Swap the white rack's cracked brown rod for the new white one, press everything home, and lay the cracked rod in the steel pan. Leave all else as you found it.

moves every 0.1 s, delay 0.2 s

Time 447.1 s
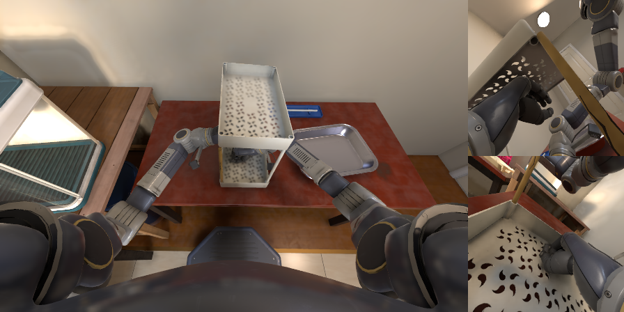C559 R502667345465593501407465510000t533569597i521547558m506540564r490537559l478537554e585614282 L517610333594534500466594500008t515465624i521442625m504442625r488442622l472439609e424623270 E500559

R500522490 L500496523e493488528
R500522496 L499497506e494495509
R499522502 L499496479e497505480
R499522496t498477516 L500496495e495498499
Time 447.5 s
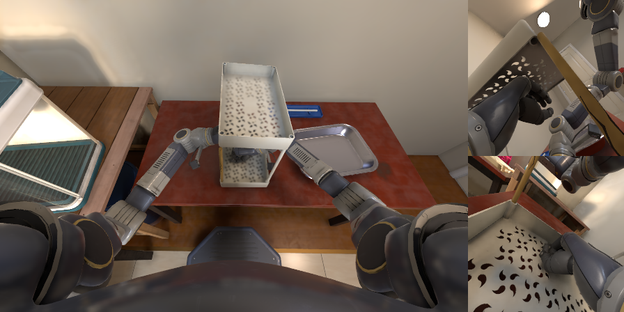C559 R502667345464593501407465510000t534569597i521547558m506540564r490537559l478537554e585614282 L517610333594534500466594500007t515465624i521442625m504442625r488442622l472439609e424623270 E500559

R500522489 L500496523e493488528
R499522495t497477516 L499497506m500499500e494495509
R498523502 L499496479e496505480
R499523496t498477516 L500496495e494498500
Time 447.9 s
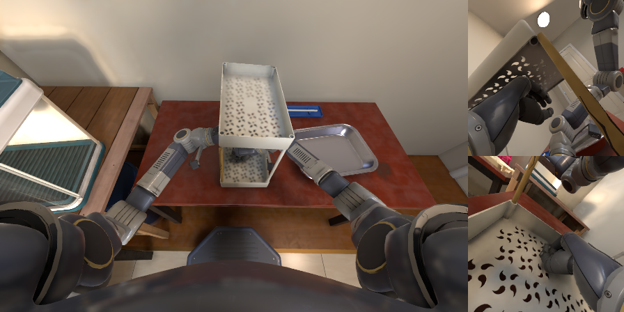C559 R502667345465593502407465510000t533569597i521547558m506540564r490537559l478537554e585614282 L517610333594534500466594500007t515465624i521442625m504442625r488442622l472439609e424623270 E500559

R500522489 L500496524e493487530
R500522492 L500496517
R499523496 L500496495
R499523497t500476516 L500496489
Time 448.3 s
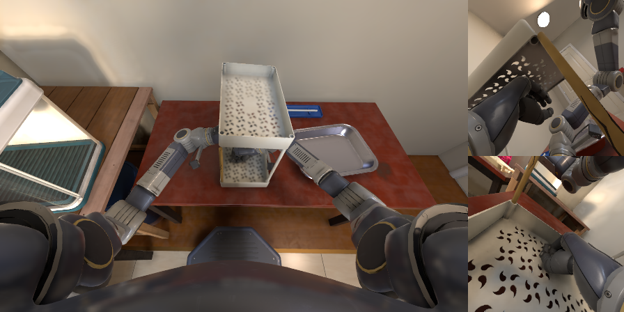C559 R502667345465594502407465510000t533569597i521547558m506540564r490537559l478537554e585614282 L517609334594534500466594500008t515465624i521442625m504442625r488442622l472439609e424622272 E500559

L499495494
hold
hold
R500522493 L498495506
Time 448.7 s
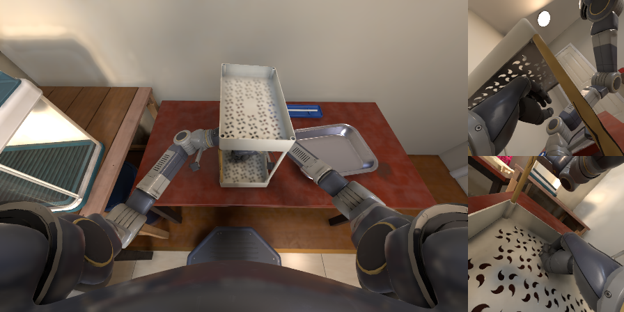C559 R501667346464593501407464510000t534569597i521547558m506540564r490537559l478537554e584614282 L517610331594534499466594499008t515465624i521442625m504442625r488442622l472439609e424623269 E500559

R500522492 L498495509
R500522497t499475517 L498496491
R499522502 L499496478e495505480
R499522496 L500496499e492495506
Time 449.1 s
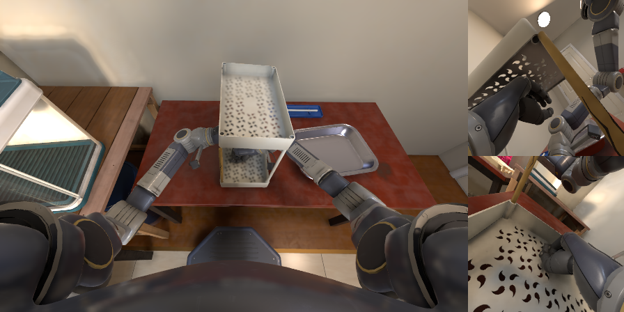C559 R502667345465593501407465510000t534569597i521547558m506540564r490537559l478537554e584614282 L517609331594534499466594499008t515465624i521442625m504442625r488442622l472439609e425623268 E500559

R500522489 L499496526e492486531
R500522494 L499496507m500501500e494494510
R499523501t499475516 L500496479
R499522496t499475516 L500496495
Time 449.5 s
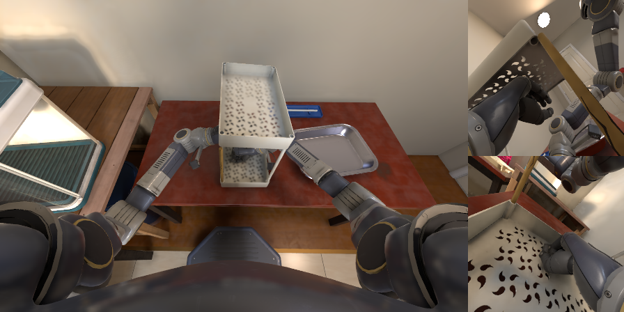C559 R502667345465593502407465510000t534569598i521547558m506540564r490537559l478537554e585614282 L517609333594534500466594500008t515465624i521442625m504442625r488442622l472439609e424623270 E500559

R500522489 L499496523
R500522495 L499496507e493494511
R499523501 L500496479e494504483
R499523495 L500496495m500499500e493497501
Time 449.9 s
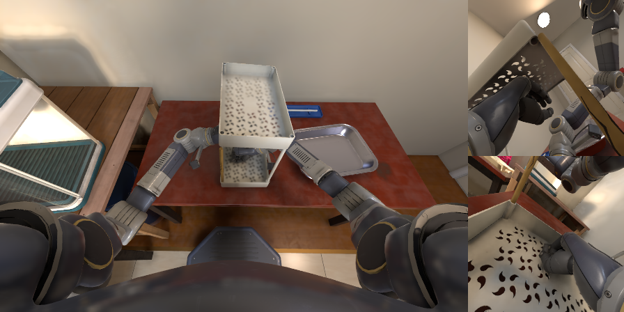C559 R502667346464593502407465510000t534569597i521547558m506540564r490537559l478537554e584614282 L517609333594534500466594500007t515465624i521442625m504443625r488442622l472439609e424623270 E500559

R499522488t497476516i500500501 L499496523e493487528
R499522495t497476516 L499496507e494494509
R499523502t499476515 L500496479e496505481
R499523496t499476515 L499496495e494498500
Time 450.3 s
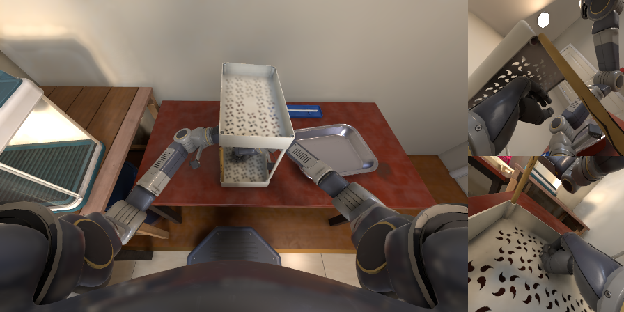C559 R502667346465593501407465510000t534568598i521547559m506540564r490537559l478537554e584614282 L517609333594534500466594500008t515465624i521442625m504442625r488442622l472439609e424623270 E500559

R500522488 L498496524e493487530
R500522491t497476516i500500501 L499496518
R499523496 L501495495
Rt500477515 L500495489
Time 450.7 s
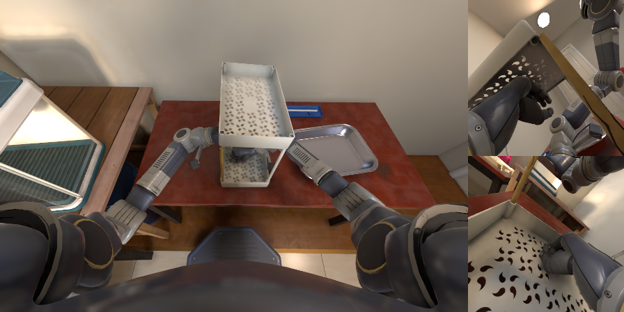C559 R502667345465594502407465510000t533568597i521547559m506540564r490537559l478537554e585614281 L517609335594533500467594500008t515465624i521442625m504442625r488442622l472439609e424622272 E500559

hold
R500522496
hold
L499496498t500504500i500496500m500496500r500496500l500496500
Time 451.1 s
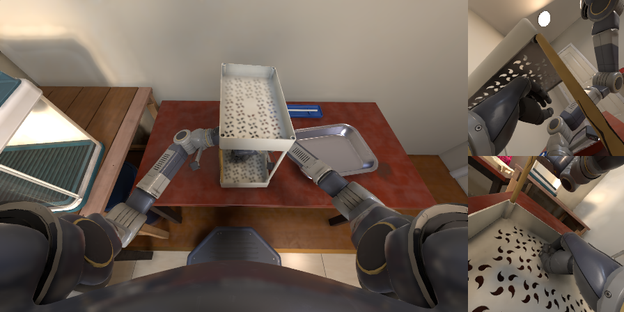C559 R501667345465593501407465510000t534569597i521547559m506540564r490537559l478537554e584614282 L517609332594534499466594499008t515465624i521442625m504442625r488442622l472439609e424623269 E500559

L499504498t500512500i500487500m501487499r500488500l500488500
L498513499t500520500i500481500m501475499r500483500l499485501
L497523501t500517500i500483500m501476498l500487500
Rt498478515 L494527504500498503500m500487500r500490500l501490499e499502496
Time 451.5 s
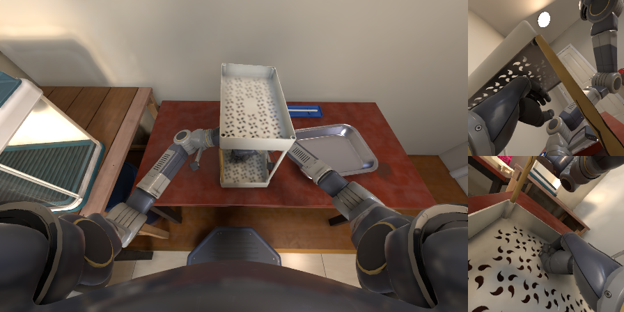C559 R501667346465594502407465510000t534568597i521547559m506540564r490537559l478537554e584614283 L517611332594535499465594500031t515475625i521430625m505429625r487431622l472428610e424623270 E500559

L479521508500495502500m499500501l501494499e496503489
L463514511500492501500m499505502e495504482
L454509513500490501500e495503479
L451507514499490500500m500502500r500499500e495502481
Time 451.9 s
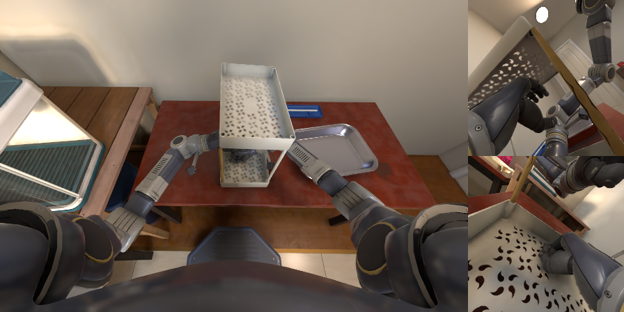C559 R501667346465593502407465510000t534569597i521547559m506540564r490537559l478537554e584614283 L508619335593537506463593498051t515486625i521420625m504419625r487421622l473419609e423624265 E500559

L449506515498489499500e496502483
L451507515497488499500e498503484
L462506512493489497500e504504484
Rt498479515 L475506508489489494500e511506483
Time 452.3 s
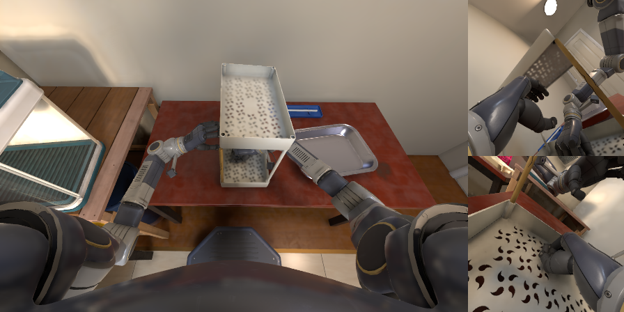C559 R501667346465593502407465510000t534569597i521547559m506540564r490537559l478537554e584614283 L486622342591536521465593490050t515486625i521420625m504421625r487420622l473418609e422625257 E500559

L487505505486490492500
L495504502486492491500
Ri500501500 L499504502486493491500
L500505501485493491500
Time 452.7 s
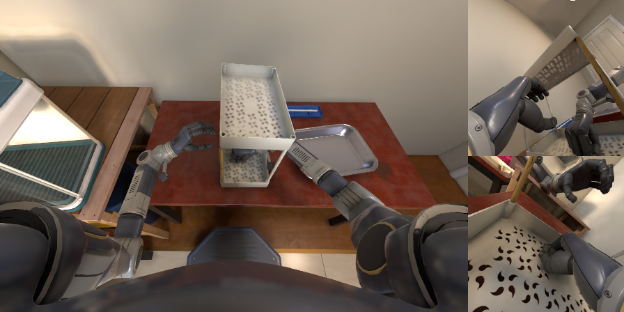C559 R501667346465594502407465510000t534569597i521547559m506540564r490537559l478537554e584614283 L479624344591531528479592468050t515486625i521420625m504421625r487420622l473418609e429628249 E500559

L500505501485492492500
L500504501486492492500
L500503501486493491500
L500503501486493491500
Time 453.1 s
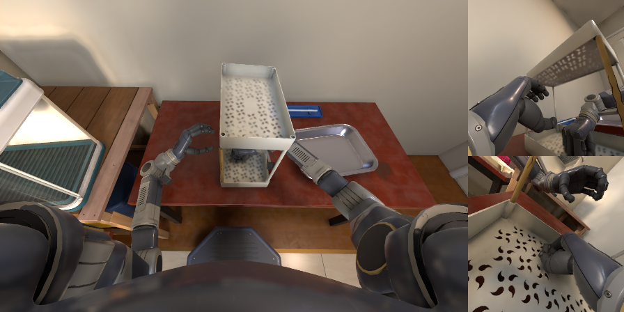C559 R501667346465594502407465510000t534569597i521547559m506540564r490537559l478537554e584614283 L479625344591525533496585447050t515486625i521420625m504421625r487420622l473418609e446631243 E500559

L500503500486493491500
Rt499480515 L499503498485495492500
L498503494484498492500
L498503491484500492500
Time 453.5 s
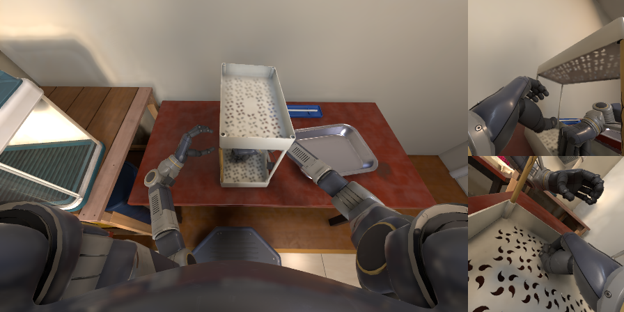C559 R501667346465593502407465510000t534569597i521547559m506540564r490537559l478537554e584614283 L478626344591520537513571430050t515486625i521420625m504421625r487420622l473418609e468628241 E500559

L497502487484503492500
Ri500500499 L496501484484505493500
L496500483484508494500
L496499481485509493500
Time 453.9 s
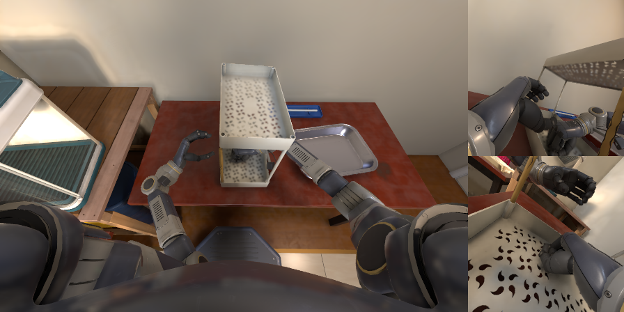C559 R501667346465593502407465510000t534569597i521547559m506540564r490537559l478537554e584614283 L477627337594517529518550415050t515486625i521420625m504421625r487420622l473418609e476625239 E500559

L496499480486510493500e501500501
L497500480486510493500
L496500481485510494500
L496500481485510494500
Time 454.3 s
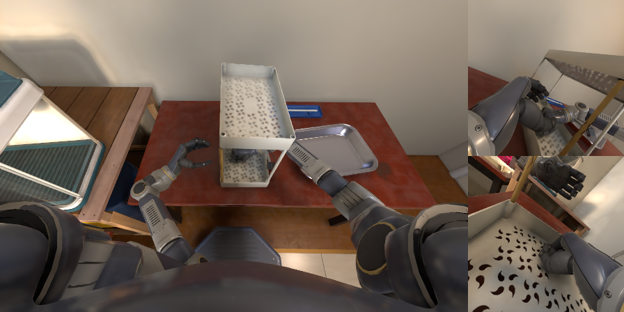C559 R501667346465593502407465510000t534569597i521547559m506540564r490537559l478537554e584614283 L476626328598512513509528404050t515486625i521420625m504421625r487420622l473418609e476625239 E500559

L496500481486510494500
L497501482487509494500
L497501486490507495500
Rt499480516 L498500491493505497500
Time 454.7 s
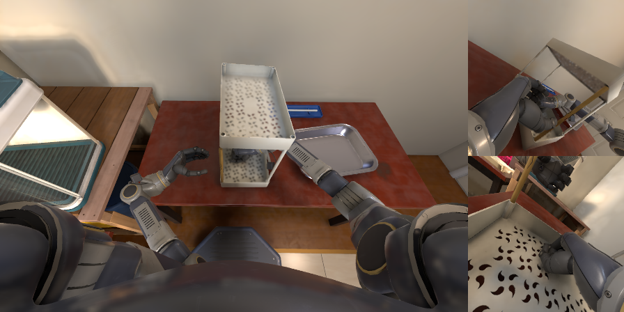C559 R501667346465593502407465510000t534569597i521547559m506540564r490537559l478537554e584614283 L475625318600504497497507400050t515486625i521420625m504421625r487420622l473418609e475625238 E500559

L499500496496503498500
hold
Rt499479515
hold
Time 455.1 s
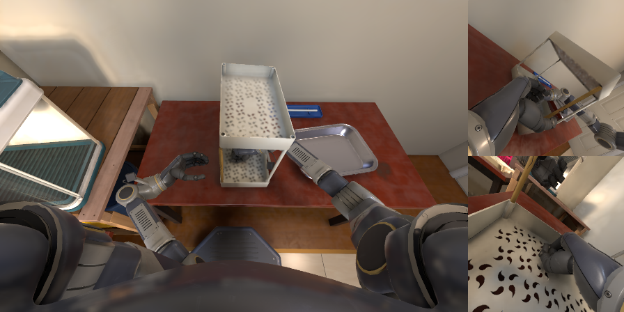C559 R501667346465593502407465510000t534569597i521547559m506540564r490537559l478537554e584614283 L474625315600500492492500400050t515486625i521420625m504421625r487420622l473418609e474626238 E500559

hold
hold
hold
Rt499478515 L499502502
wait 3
L504500500503500499500t500491500i500508500m500508500r500509500l500509500
Rt499477516 L509499500507500498500t500488500i500512500m500512500r500512500l500512500
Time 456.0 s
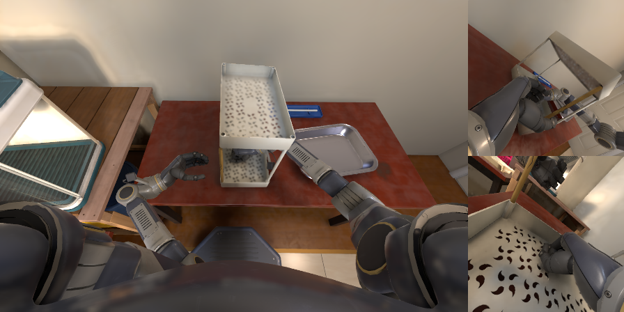C559 R501667346464593502407464510000t534569597i521547559m506540564r490537559l478537554e584614283 L474625315600500492492500400050t515486625i521420625m504421625r487420622l473418609e474626239 E500559

L514499500510500497500t500488500i500512500m500512500r500512500l500511500
L517499499512500496500t500496499i500502500m500501500r500505500l500504500
L518499499512500496500t501485496i500507498m500503499r500502500l500502500
L518500499509500498500t500498500i500502500m500501500e511494498
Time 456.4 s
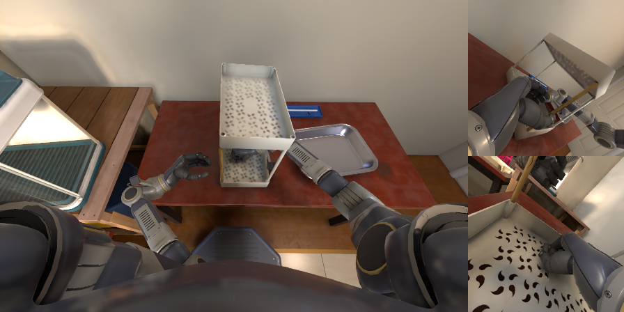C559 R501667346464593502407464510000t534569597i521547559m506540564r490537559l478537554e584614283 L479625315600498492492512401027t515474625i521432625m504433625r487432622l473430609e477624237 E500559

L517500499505500499500t501487497i500508499m500506499e512494498
Rt499476516 L514500500t499505502i500499501m500501501
L508500500
hold
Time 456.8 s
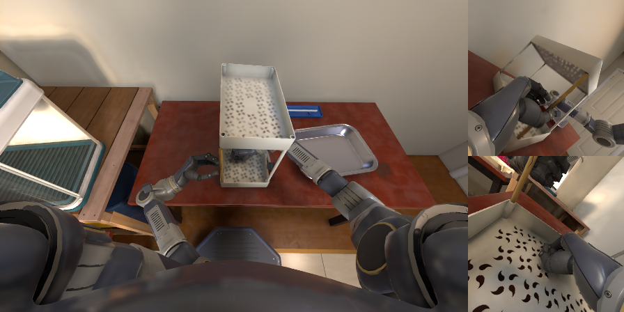C559 R501667346464593502407464510000t534569597i521547559m506540564r490537559l478537554e584614283 L487624314600495492493524403013t516465622i521437625m504435625r487433622l473431609e482622236 E500559

L500501501
hold
Ri500500501
hold
Lt500495500i500504500m500505500r500505500l500504500
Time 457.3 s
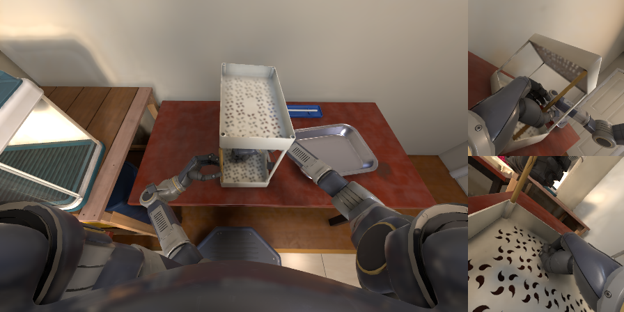C559 R501667346464593502407464510000t534569597i521547559m506540564r490537559l478537554e584614283 L488624314600495492493524403022t515471625i521435625m504434626r487433622l473431609e482622236 E500559

Rt499476516 Li500505500m500506500r500506500l500505500
L499501502t500494500i500505500m500506500r500506500l500505500
Rt499475516 Lt500495500i500505500m500506499r500506500l500505500
Lt500495500i500505500m500506500r500506500l500505500
Lt500495500i500505500m500506500r500506500l500505500
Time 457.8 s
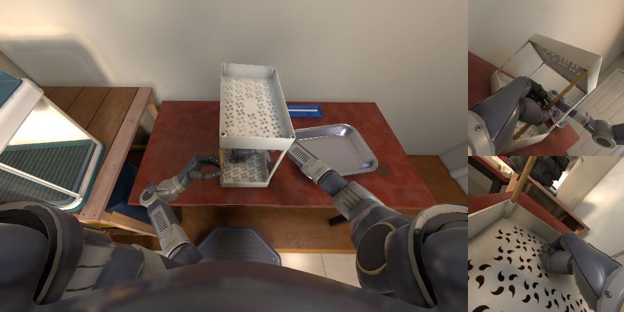C559 R501667346464593502407464510000t534569597i521547559m506540564r490537559l478537554e584614283 L488624314600495492493524403009t515465625i521440626m504441626r487440622l472437609e482622236 E500559

Lt500500499i500500499m500505500r500506499l500505500
Lt500495498i500503499m500501499r500505499l500507500
Lt501490497i500505499
Lt501486496i499507498m500502498r500502500
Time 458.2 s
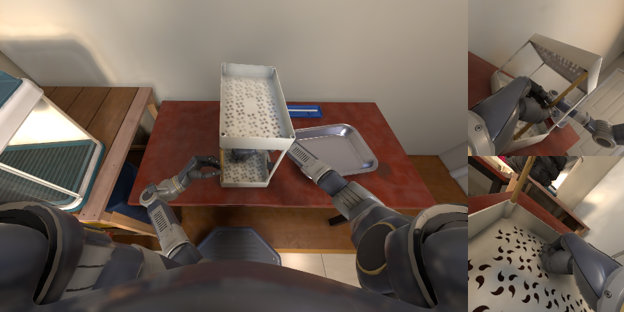C559 R501667346464593502407464510000t534569597i521547559m506540564r490537559l478537554e584614283 L488624314600495492493524403006t515465625i521442625m504446626r487448621l472444609e482622236 E500559

hold
Li499508497m500504498l500501500
Lt501488496
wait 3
Rt499475515 Lt500494498i500504499m500502499
Lt500501500i500501500m500501500
Lt500502500i500499500m500498500r500498500l500498500
Lt500502500i500497500m500497500r500497500l500497500
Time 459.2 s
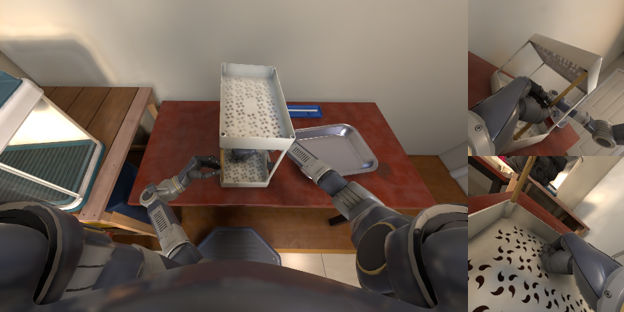C559 R501667346465593502407465510000t534569597i521547559m506540564r490537559l478537554e584614283 L488624314600495492493524403005t515464625i521442626m503445625r487449621l472448609e482622236 E500559

Lt500503500i500496500m500495500r500495500l500495500
Lt500504500i500495500m500493500r500492500l500491500
Li500497500r500492500
Lr500493500l500493500
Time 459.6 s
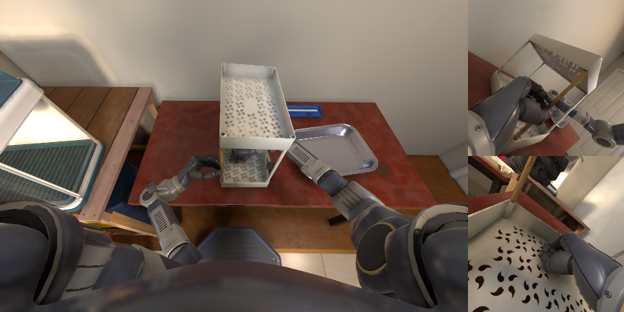C559 R501667346465594502407465510000t534568597i521547559m506540564r490537559l478537554e584614283 L488624314600495492493524403013t515467625i521438626m503440625r487444621l472442609e482622236 E500559

Ll500495500
Li500501500m501500500r500498500l500497500
Rt499476516
L501500501
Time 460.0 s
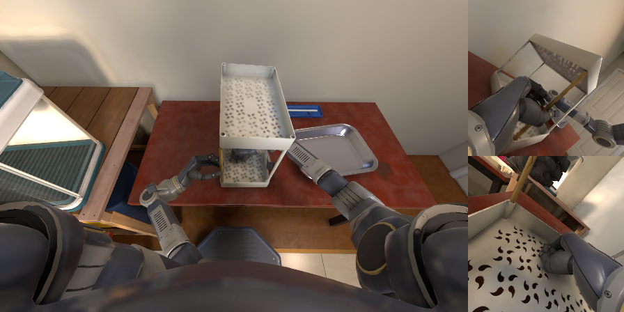C559 R501667346465594502407465510000t534568597i521547559m506540564r490537559l478537554e584614283 L488624314600495492493524403017t515469625i521437626m504437625r487437621l472435609e482622236 E500559

hold
Rt499477515 L501501501
hold
hold
hold
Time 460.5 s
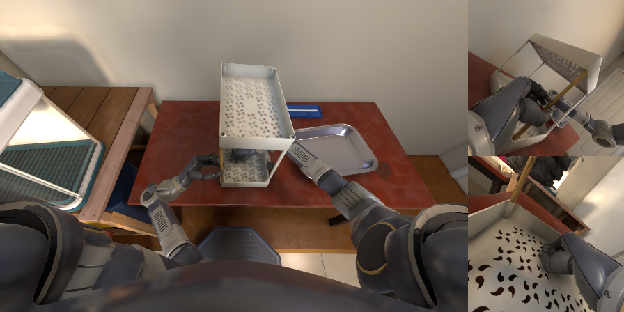C559 R501667346465594502407465510000t534568597i521547559m506540564r490537559l478537554e584614283 L489624314600495492493524403017t515469625i521438626m504437625r487437621l472435609e482622235 E500559

Lt500494500i500507500m500505500r500505500l500505500
hold
Lt500494500i500507499m500505500r500505500l500505500
Rt499478515 Lt500499500i500503499m500505500r500505500l500505500
Lm500505500r500505500l500505500
Lt500499499m500505500r500505500l500506500
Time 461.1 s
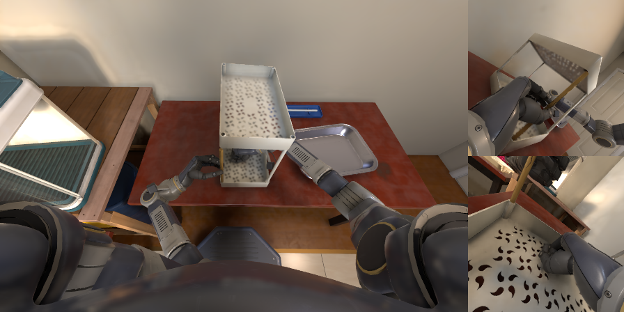C559 R501667346465594502407465510000t534568597i521547559m506540564r490537559l478537554e584614283 L489624314600495492493524403008t515466625i521442626m504442625r487442621l472440609e482622235 E500559

Lt500495499i500503499m500500499r500505500l500505500
Lt500490497i500505498m500500499
Lt501486496i500507498m500501499
Lt501486495i499508497m500503498
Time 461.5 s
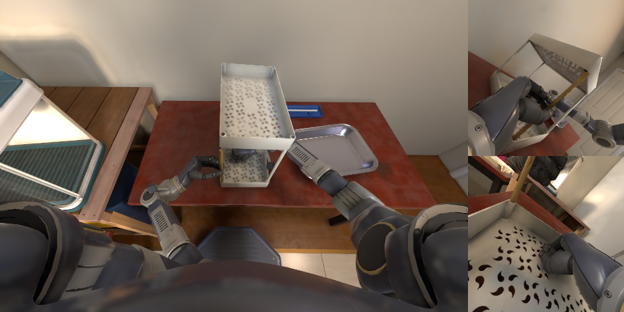C559 R501667346465594502407465510000t534568597i521547559m506540564r490537559l478537554e584614283 L489624314600495492493524403007t515466625i521443626m504445625r487449622l472447609e482622235 E500559

Lt501487496i499509497r501502499
Rt499479515 Lr501503499
Lm500503499
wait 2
L498501501499500499500t501479492i500513495m500505498
L497501502499500498500t503468485i499519492m501508496r501504498
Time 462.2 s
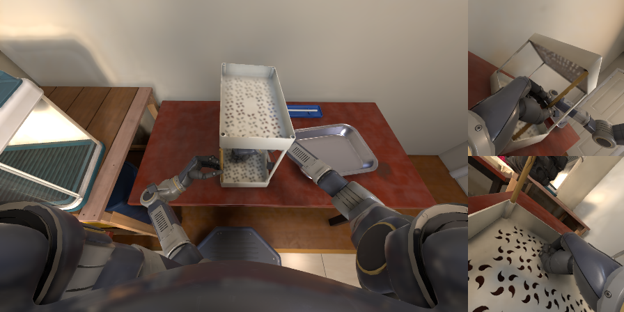C559 R501667346465594502407465510000t534569597i521547559m506540564r490537559l478537554e584614283 L489624314600495492493524403005t515464625i521443626m504445625r488450622l472448609e482622235 E500559

L496501502499500496500t504465483i499521491m501509496r501505498
L495501502499500495500r501505497l500501500
L495501502499500496500
Rt499479515 L496501503498501497500
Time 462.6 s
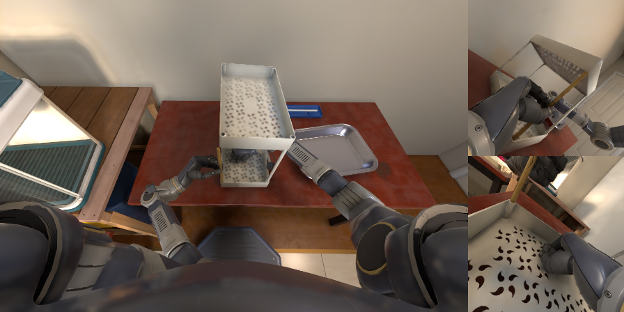C559 R501667346465594502407465510000t534569597i521547559m506540564r490537559l478537554e584614283 L487624314599490492494523403003t515463624i516444625m504446625r488450622l472448609e482622236 E500559

L498501508493501499500
L499500512490500500500
L499499503498500500500
Rt499480515i500501500 L499498492508499500500t503466483r500503498
